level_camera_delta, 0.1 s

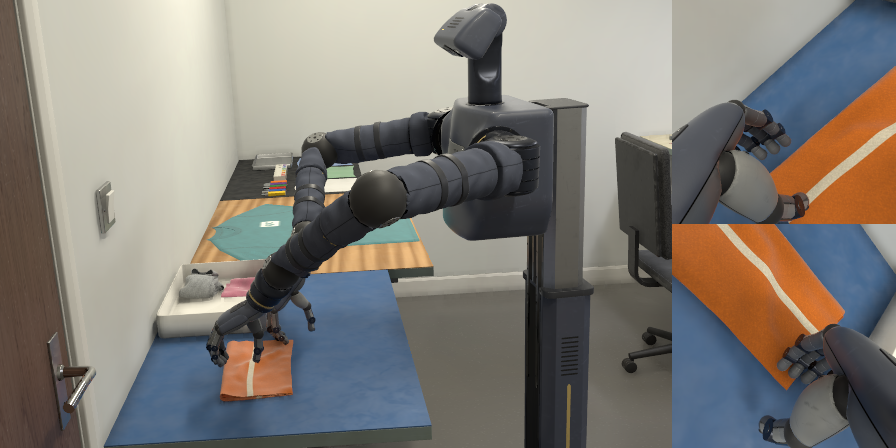R -129 720 1733, 30 95 7, -93 31 -23, 50, tips 15 14 124, 21 79 126, 4 79 126, -12 80 122, -27 82 109. L -233 677 1521, 0 100 7, 99 1 -13, 50, tips 15 -14 124, 21 -79 125, 4 -79 125, -12 -79 121, -28 -82 109. Base. Camera 748, -1 26 97, 100 6 0

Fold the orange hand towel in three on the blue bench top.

R496498498500500502500t500500500r500500500l500500500 L500500500500500500501m500499500r500500500l500500500 B500500500
